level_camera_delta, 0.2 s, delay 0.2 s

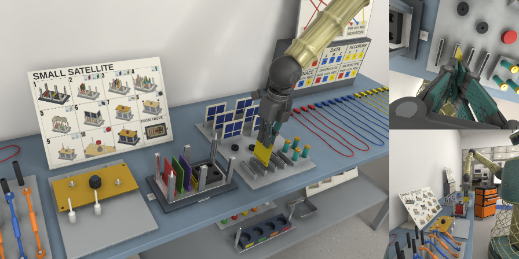R 276 584 805, -1 100 0, 88 1 48, 2. Camera 1518, 5 57 82, 100 -9 0

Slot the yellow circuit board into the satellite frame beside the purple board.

R480423493500500500498
